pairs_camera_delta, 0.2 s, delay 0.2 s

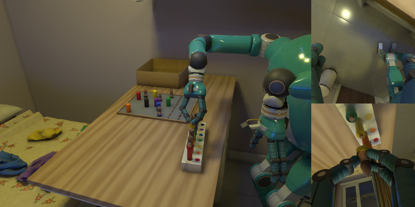R 140 63 934, -12 99 -4, 83 8 -55, 10, tips 0 -13 144, 12 14 146, -12 14 147. L 310 160 683, 4 90 44, -8 -43 90, 126, tips 0 75 145, 12 -74 147, -12 -74 147. Camera 1411, -4 -90 -44

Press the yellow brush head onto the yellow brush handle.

R: position x=+4 y=+32 z=+17 rotation rx=-1.0 ry=-0.5 rz=+1.2 grip=-9 thumb thumb_x=+0 thumb_y=+31 thumb_z=-19 index index_x=+0 index_y=-28 index_z=-15 middle middle_x=+0 middle_y=-29 middle_z=-16 | L: position x=+0 y=+0 z=+0
